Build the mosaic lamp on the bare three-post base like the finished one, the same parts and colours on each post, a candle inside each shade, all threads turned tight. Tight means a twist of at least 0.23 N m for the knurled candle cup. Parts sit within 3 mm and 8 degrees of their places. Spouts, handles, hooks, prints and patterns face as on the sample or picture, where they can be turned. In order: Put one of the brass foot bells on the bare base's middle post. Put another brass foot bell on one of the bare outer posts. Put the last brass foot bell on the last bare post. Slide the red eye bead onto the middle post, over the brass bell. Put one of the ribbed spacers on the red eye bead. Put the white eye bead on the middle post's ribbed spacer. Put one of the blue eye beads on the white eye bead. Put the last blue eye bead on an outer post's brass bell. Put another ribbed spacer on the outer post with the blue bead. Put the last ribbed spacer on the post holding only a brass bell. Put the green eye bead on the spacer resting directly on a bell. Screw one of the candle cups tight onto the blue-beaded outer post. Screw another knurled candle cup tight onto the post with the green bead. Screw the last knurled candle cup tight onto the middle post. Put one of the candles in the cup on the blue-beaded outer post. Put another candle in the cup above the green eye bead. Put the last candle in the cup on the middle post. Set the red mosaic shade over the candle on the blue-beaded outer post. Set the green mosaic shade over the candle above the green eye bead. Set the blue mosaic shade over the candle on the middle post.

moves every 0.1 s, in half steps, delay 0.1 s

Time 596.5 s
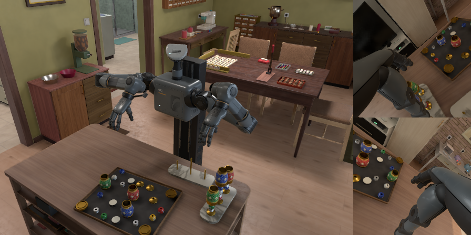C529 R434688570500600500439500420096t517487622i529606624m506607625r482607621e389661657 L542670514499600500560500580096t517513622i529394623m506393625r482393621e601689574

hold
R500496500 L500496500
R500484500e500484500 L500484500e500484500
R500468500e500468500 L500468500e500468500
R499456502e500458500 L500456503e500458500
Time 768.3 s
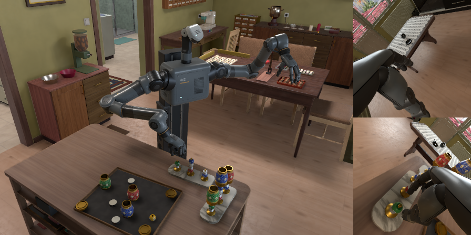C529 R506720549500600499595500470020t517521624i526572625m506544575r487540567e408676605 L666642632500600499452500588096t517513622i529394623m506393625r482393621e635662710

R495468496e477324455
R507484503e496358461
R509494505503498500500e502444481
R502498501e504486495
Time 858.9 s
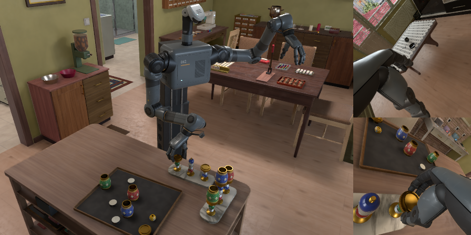C529 R506729550500600501412500452048t516514624i526578625m506579625r486543557e469695628 L666615632500600499452500588096t517513622i529394623m506393625r482393621e635634710

R499500502500452500500t500499500i500502500m500502500e436492502
R499500502500428500500t499498500i500502500m500503500
R499500502500414500500t500496500i500504500m500504500r500500501
R499500502498410499500t500496500m500503500r500499505e388462499
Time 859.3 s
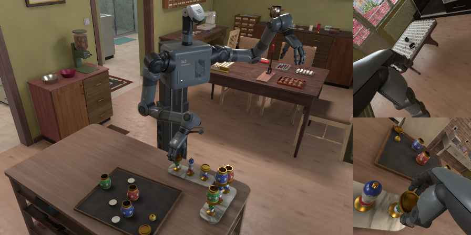C529 R506729550499600501440500420054t516511624i527581625m506582625r487542557e451692629 L666615632499600499452500588096t517513622i529394623m506393625r482393621e635634710

R500500503500408497500t500498500r500499505
R500500503501410498500r500499506
R500498500501410498500r500500505e399432469
R502498501500408497500t500501500
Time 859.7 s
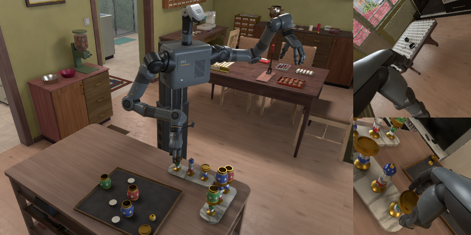C529 R506729550498600500505500400059t516509624i527584625m506584625r487540564e428680624 L665615632500600499452500588096t517513622i529394623m506393625r482393621e635634710

R500498500500408497500r500500502
R499500502500408497500e423396420
R499498502501408498500
R500498500501410498500
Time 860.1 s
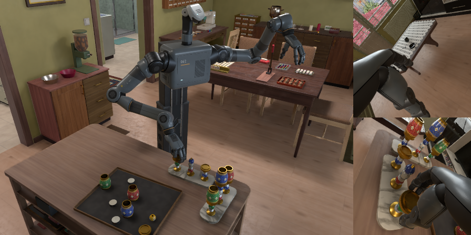C529 R506729551498600500568501426058t516509624i527584625m506584625r487540566e412659608 L665615632500600499452500588096t517513622i529394623m506393625r482393621e635634710

R500498497501424498500
R498498496501442498500
R497496497501468498500
hold
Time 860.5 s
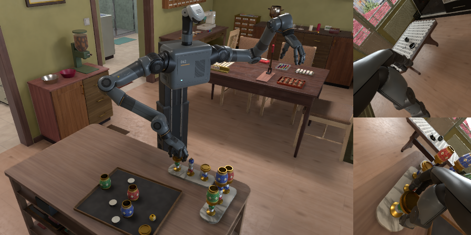C529 R506729550499600499595501470058t516509624i527584625m506584625r487540566e412640590 L666615632500600499452500588096t517513622i529394623m506393625r482393621e635634710

hold
R500500500
Rt500502500i500497500m500497500
R501500498500504500500t500504500i500495500m500495500
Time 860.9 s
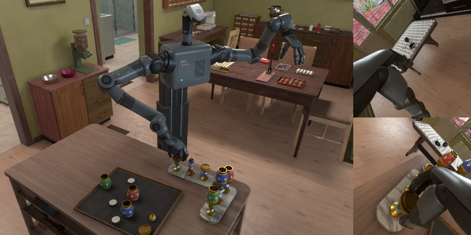C529 R506729551499600500596501471058t516509624i527584625m506584625r487540566e412639590 L665615632500600499452500588096t517513622i529394623m506393625r482393621e635634710

R501500498498508499500t500504500m500495500
R502500501498518499500t500504500i500495500m500495500
R499500502500530500500t500504500i500499500m500501500
R500502500500550500500t501503500i500499500m500498500
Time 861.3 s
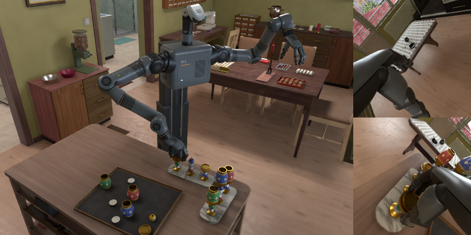C529 R507729550500600499593500464051t516513624i527580625m506580625r487540566e411643593 L666615632500600499452500588096t517513622i529394623m506393625r482393621e635634710

R500502500500570500500t501510499i500495500m500494499r500500498
R500500500500584500500t502517498i499491499m500490498r500500497
R501500498499588502500t502519497i499490499m500489497
R501500498499590502500t502519497i499488498m500487497r500500497e572600579
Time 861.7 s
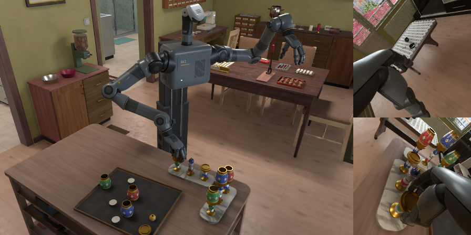C529 R507729550500600500566500425048t517515624i526579625m506580625r487540565e414663612 L665615632500600499452500588096t517513622i529394623m506393625r482393621e635634710

R500500497499590502500r500500497
R500500497500588500500
R500500500500588500500t501520496r500500497e600566530
R498500499500590503500
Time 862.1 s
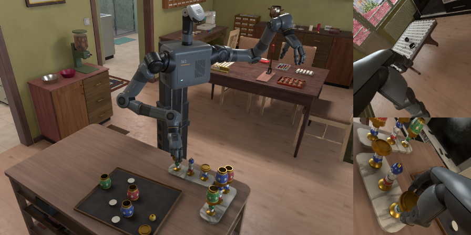C529 R507729550500600500504500400047t517515624i526578625m506578625r487540561e431683627 L666615632500600499452500588096t517513622i529394623m506393625r482393621e635634710

R498500499500588503500
R498500499502588501500m500489498r500501498e608534500
R498500499500586500500
R500500500499574502500
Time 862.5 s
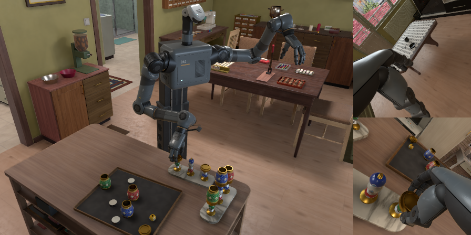C529 R506729550500600500440500420047t517514624i526578624m506578625r487541559e455693629 L666615632500600499452500588096t517513622i529394623m506393625r482393621e635634710

R500500500502558501500t501521497r500501499
R500500500502532501500
hold
hold
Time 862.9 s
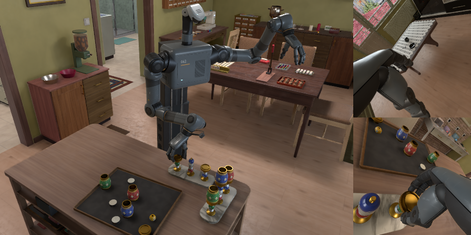C529 R506729550499600500412500453047t516515624i526578624m506579625r487542557e470695628 L666615632500600499452500588096t517513622i529394623m506393625r482393621e635634710

R499498502500496500500t501515498i500493499m500492498r500501499
R499498502500494500500t500505500i500497500m500497500r500500499
R499498502498488499500t500499500i500501500m500501500r500499500
R499498502498476499500i500501500r500499501
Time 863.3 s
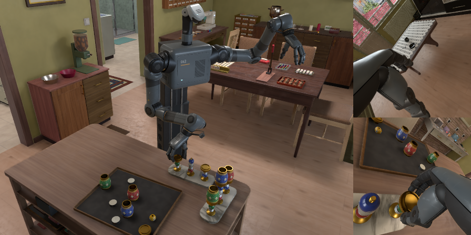C529 R506729550499600500412499452048t517514624i526578625m506579625r486543556e470695628 L666615632500600499452500588096t517513622i529394623m506393625r482393621e635634710

R499500502500452500500t500499500i500502500m500502500e436494502
R500500500500428500500t499498500i500502500m500502500
R499500502500414500500t499495500i500504500m500505500r500500501
R500500503501410498500t500496500m500504500r500499505e388464499
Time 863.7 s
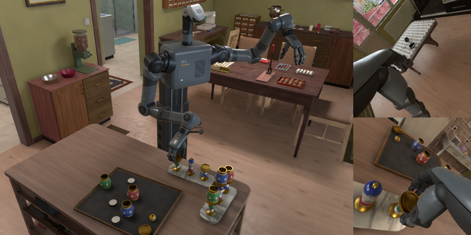C529 R506729550499600500440499420053t516511624i527581625m506581625r487542557e452692629 L666615632499600499452500588096t517513622i529394623m506393625r482393621e635634710

R500500503501410498500t500498500r500498506
R500498503498408499500t501500500m500500499r500499506
R499498502498408499500r500500505e393432470
R499500502501408498500
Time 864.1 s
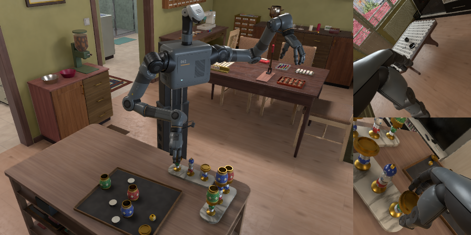C529 R506729550499600500505500400059t516509624i527583625m506584625r487540564e428680625 L666615632500600499452500588096t517513622i529394623m506393625r482393621e635634710

R497500500501410498500t500501500
R498498499500410497500e425398424
R500498500500408497500
R500498500500410497500
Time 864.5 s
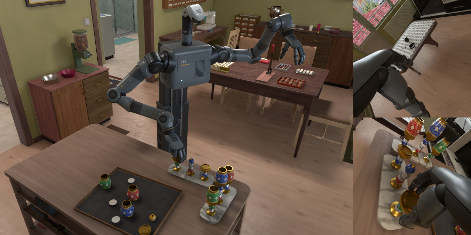C529 R506729551499600500561501421058t517509624i527583625m506584624r487540566e415666614 L665615632500600499452500588096t517513622i529394623m506393625r482393621e635634710

R500498497501424498500
R497496495501442498500
R497496495500468500500
R498498496500490500500
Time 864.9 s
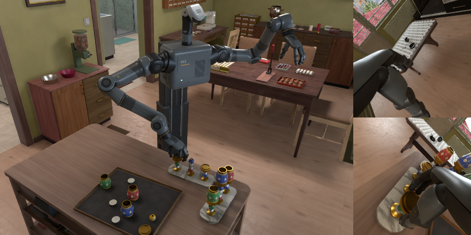C529 R507729551499600500594500467058t517509624i527583625m506584624r487540566e411642593 L666615632500600499452500588096t517513622i529394623m506393625r482393621e635634710

hold
hold
R498500499500504500500t500502500i500497500m500497500
R498500499500510500500t500505500i500495500m500495500
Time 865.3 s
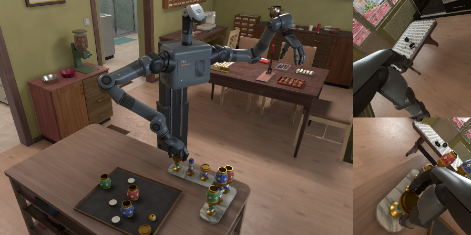C529 R506729551499600500596500471058t517509624i527583625m506584624r487540566e412640590 L665615632500600499452500588096t517513622i529394623m506393625r482393621e635634710

R502500501500520500500
R502500501500530500500t500504500i500500501m500501500
R502500501500550500500t500504500i500501500m500501500
R500500500500570500500t500502500i500498500m500498500
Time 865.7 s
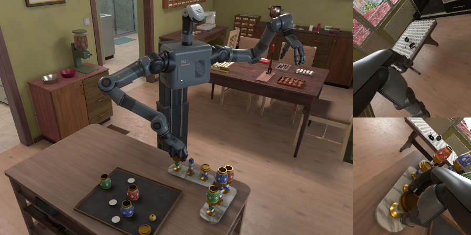C529 R506729550499600500588501453051t516513624i527581625m506582624r487540566e411651601 L666615632499600499452500588096t517513622i529394623m506393625r482393621e635634710

R498500499498582499500t501510499i499493499m500493499r500500498
R501500498497588500500t502517497i499490498m500490498r500500497
R503500500499590502500t502518497i499489499m500490498e572602582
R501500498500590500500t501519496i499488498m500489498r500500497
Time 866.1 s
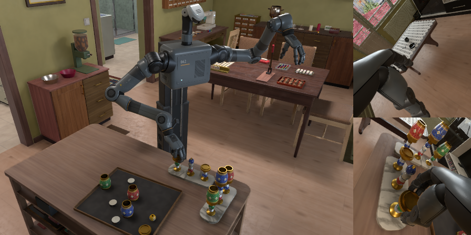C529 R506729550500600500544500410047t517516624i527579624m506580624r487541564e421674622 L666615632500600499452500588096t517513622i529394623m506393625r482393621e635634710

R501500498500590500500i499488499r500500497
R501498498500590503500m500490498e603568529
R501498498500588503500t501520497r500500497
R500500497500588500500
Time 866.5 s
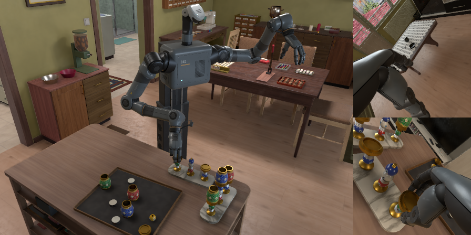C529 R506729550500600500486500401047t516515623i526579625m506579624r487541561e437686629 L666615632500600499452500588096t517513622i529394623m506393625r482393621e635634710

R500500497500590500500e609536499
R500498497502586501500t503521496m500492498r500501498
R498500499502574501500
R500500500502558501500
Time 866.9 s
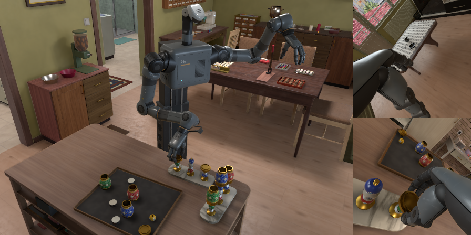C529 R506729550500600500428500431047t515515623i526578625m506578624r487541559e461694630 L666615632500600499452500588096t517513622i529394623m506393625r482393621e635634710

R500498500502532501500i499490498r500501499
R500498500500510500500
hold
hold
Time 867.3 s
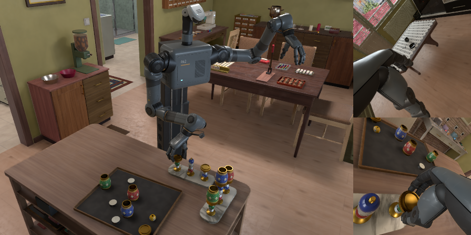C529 R506729550500600500411500454047t516515623i526578625m506579624r487542557e471695629 L666615632500600499452500588096t517513622i529394623m506393625r482393621e635634710

hold
hold
R498498499
hold
R498496499
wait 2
R500496497500498500500t501510499i500495500m500495499
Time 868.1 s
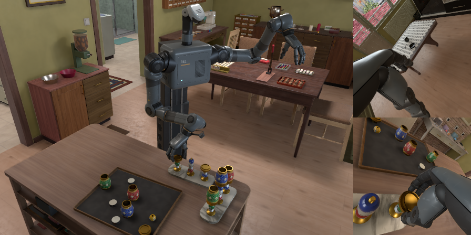C529 R506729550500600500411500453047t516515623i526578624m506578624r487542557e471695629 L666615632500600499452500588096t517513622i529394623m506393625r482393621e635634710

R500496497500494500500t500501500i500501500m500499500
R500496497500486500500t500499500m500501500
R498498499500476500500t500499500i500502500m500502500
R500500500500452500500t500499500i500502500m500503500e438494504
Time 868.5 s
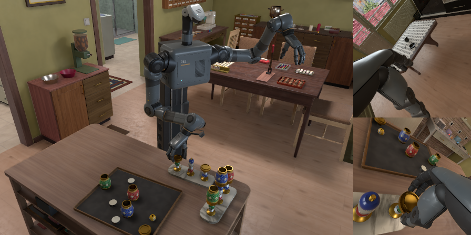C529 R506729550499600500417499445051t516512624i526579625m506580624r487542557e467695629 L666615632500600499452500588096t517513622i529394623m506393625r482393621e635634710

R499500502500428500500t500499500i500503500m500503500
R497500503500414500500t500496500i500504500m500504500r500499503
R497500503500410497500m500502500r500498506e386464500
R499500504501408498500t501498500r500498507
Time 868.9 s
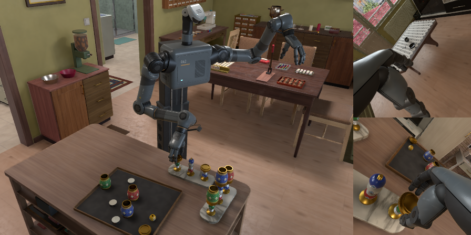C529 R506729550499600500455499411057t516509624i527583625m506583624r487542559e452692630 L666615632499600499452500588096t517513622i529394623m506393625r482393621e635634710

R500500503500408500500t501500500r500499506
R500502503498410499500e395432471
R500502503501410498500t500501500r500500502
R497500503501408498500
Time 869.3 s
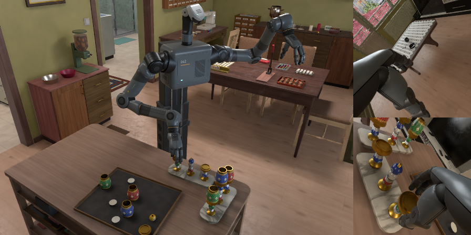C529 R506729550499600499522499402059t517509624i527584625m506584624r487540566e429681626 L666615632499600499452500588096t517513622i529394623m506393625r482393621e635634710

R496498502501408498500r500500501
R499500502501408498500
R502500501501410498500e461372383
R498500499501424498500
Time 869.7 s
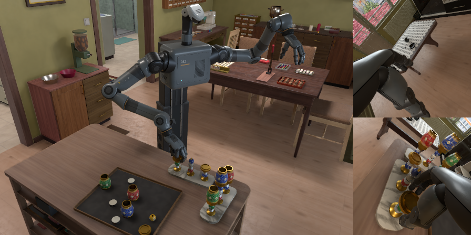C529 R507729551499600499579500439058t517509624i527584625m506584624r487540567e413660609 L665615632500600499452500588096t517513622i529394623m506393625r482393621e635634710

R495498496501442498500
R495498496501468498500
hold
hold
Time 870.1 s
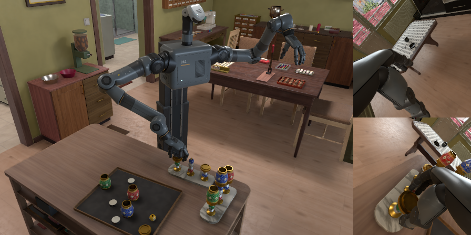C529 R506729550500600499596500471058t517509624i527584625m506584624r487540567e412640591 L666615632500600499452500588096t517513622i529394623m506393625r482393621e635634710

R499500502500500500500
Rt500503500i500497500m500497500
R502502501500504500500t500505500i500495500m500495500
R500504503500510500500t500505500m500495500
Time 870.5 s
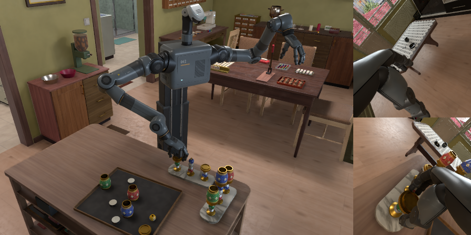C529 R506729550500600499596500471056t517510624i527582625m506582624r487540567e412640591 L665615632500600499452500588096t517513622i529394623m506393625r482393621e635634710

R499504504500518500500t500505500i500495500m500495500
R500502503500530500500t500504500i500501500m500501500
R499502502500550500500i500499500m500498500
R500502500500570500500t501511499i500495500m500494499r500500498
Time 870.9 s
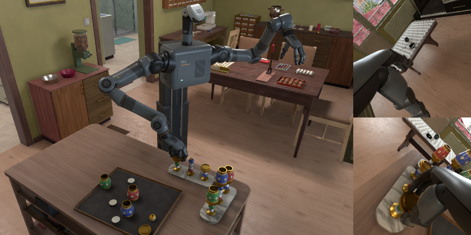C529 R507729551500600500586500448050t516514624i527580625m506581625r487540567e411651601 L666615632500600499452500588096t517513622i529394623m506393625r482393621e635634710

R500500500500584500500t502517497i499490499m500489498r500500497
R498500499499590502500t502518497i499490499
R500502497499590502500t502519496i499488498m500487497r500500497e575598582
R500500497499590502500t501519497r500500497
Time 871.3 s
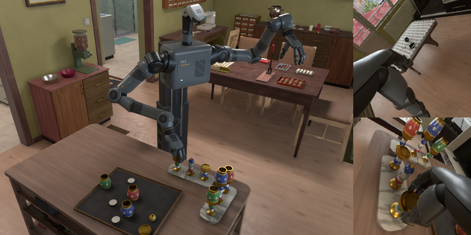C529 R507729550500600499537500407047t517516623i526579625m506580625r487540563e422675623 L666615632500600499452500588096t517513622i529394623m506393625r482393621e635634710

R498500499502590501500r500500497
R498500499502588501500r500500497e600564530
R498500499499588502500
R498500499499590502500i499490499m500489498r500501497
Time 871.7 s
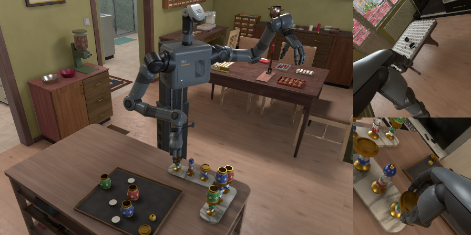C529 R507729550500600500478500402047t517515624i526578624m506579624r487540560e438686630 L666615632500600499452500588096t517513622i529394623m506393625r482393621e635634710

R497500500502588501500e598534490
R497500500502586501500e582522469
R497500500502574501500r500501499
R497500500500558500500
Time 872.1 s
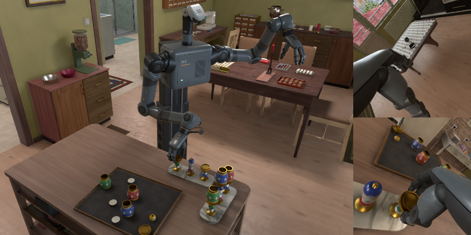C529 R506729550500600500419500441047t517515624i526578625m506579625r487541557e464695628 L666615632500600499452500588096t517513622i529394623m506393625r482393621e635634710

R499500502500532500500
hold
hold
Rt501515498i499492499m500492498r500501499
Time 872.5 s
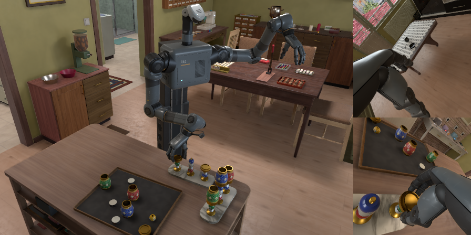C529 R506729550500600500411499454047t517515624i526578625m506579625r487542557e469695627 L666615632500600499452500588096t517513622i529394623m506393625r482393621e635634710

R499500502500494500500t500505500i500498500m500497500r500501500
R499500502500484500500t500499500i500501500m500501500r500499500
R499500502500474500500t500499500i500502500r500499501e464496499
R499500502500452500500t499499500i500502500m500502500
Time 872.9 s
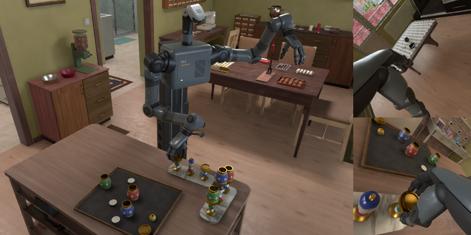C529 R506729550499600500415499447050t518513624i527579625m506580625r487542557e467695627 L666615632500600499452500588096t517513622i529394623m506393625r482393621e635634710

R499500502500428500500t499498500i500502500m500502500
R499500502501416498500t499495500i500504500m500505500r500500501e393474501
R499500502501410498500m500503500r500499505
R502500501500408500500t500498500r500498506
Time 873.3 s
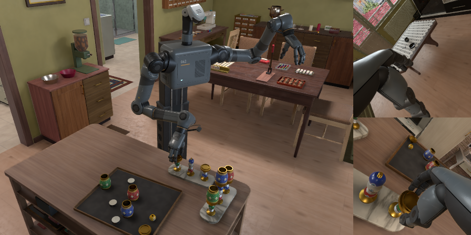C529 R506729550499600500454500411057t517510624i527583625m506583625r487542558e450692628 L666615632499600499452500588096t517513622i529394623m506393625r482393621e635634710

R500498500498408499500r500499506e391438481
R499498502500408497500r500500504
R499498502500408497500r500500503
R500498500500408497500e416408439
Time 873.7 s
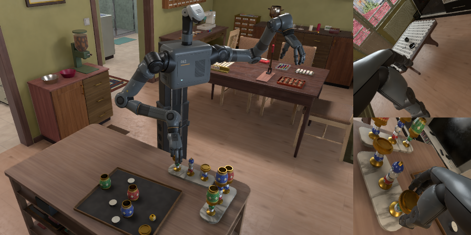C529 R506730551499600500522500402059t517509624i527584625m506584625r487540565e427679623 L666615632500600499452500588096t517513622i529394623m506393625r482393621e635634710

R500498500501408498500
R500498500501410498500
R500498500500412497500
R500496497500424497500
